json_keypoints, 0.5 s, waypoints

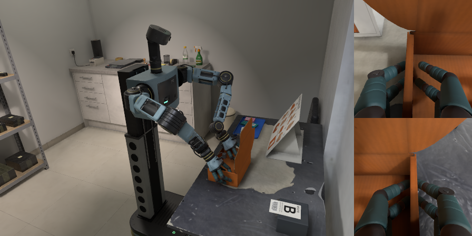R 500 -131 34, 68 -4 -73, -3 -100 3, 4, tips 18 -10 129, 19 10 129, -19 10 129, -19 -10 128. L 500 94 30, 65 1 -76, 0 -100 -1, 17, tips 18 17 129, 19 -16 129, -19 -16 129, -19 11 127. Base. Camera 829 -1134 856, -47 78 -41, 87 48 -7
{"right": {"points": [418.8, -125.8, 122.3, 500.7, -119.1, 34.0, 500.0, -143.1, 34.8], "thumb": [18.2, -9.9, 128.8], "index": [18.6, 10.3, 129.1], "middle": [-18.6, 10.1, 128.7], "ring": [-18.6, -10.2, 127.9]}, "left": {"points": [421.9, 92.8, 121.2, 500.4, 75.1, 30.3, 500.4, 112.2, 30.6], "thumb": [18.2, 17.3, 129.4], "index": [18.6, -16.0, 129.4], "middle": [-18.6, -16.1, 129.0], "ring": [-18.6, 11.0, 127.1]}, "base": [0.0, 0.0, 0.000]}

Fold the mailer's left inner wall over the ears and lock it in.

{"right": {"points": [418.0, -124.4, 122.1, 498.2, -119.4, 32.2, 497.2, -142.8, 33.0], "thumb": [18.2, -10.5, 128.9], "index": [18.6, 11.9, 129.1], "middle": [-18.6, 11.6, 128.7], "ring": [-18.6, -10.8, 128.0]}, "left": {"points": [421.0, 92.7, 120.4, 501.6, 63.1, 31.0, 501.7, 125.0, 32.0], "thumb": [18.2, 34.0, 131.5], "index": [18.6, -32.3, 131.4], "middle": [-18.6, -32.8, 131.7], "ring": [-18.6, 33.6, 131.2]}, "base": [0.1, 0.0, 0.000]}
